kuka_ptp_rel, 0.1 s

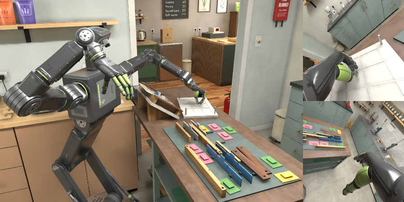R joints 140 69 -87 114 -79 102 -133, 360 -297 397, 0 0 -100, 100 0 0, 96, tips 15 -12 123, 21 106 124, 4 106 125, -13 107 122, -28 104 102. L joints -41 106 16 91 64 -43 69, 478 566 55, 1 1 -100, -79 -61 -1, 4, tips 15 -37 125, 24 -56 125, 7 -56 125, -10 -40 66, -21 -39 60. Torso joints 455. Base. Camera 824 -1006 687, -39 85 -36, 91 41 -3

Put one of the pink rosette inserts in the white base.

L: PTP_REL {A1 2.55, A2 -0.41, A3 -0.21, A4 0.33, A5 1.22, A6 -1.85, A7 -1.91}
L: GRIP(4.0)
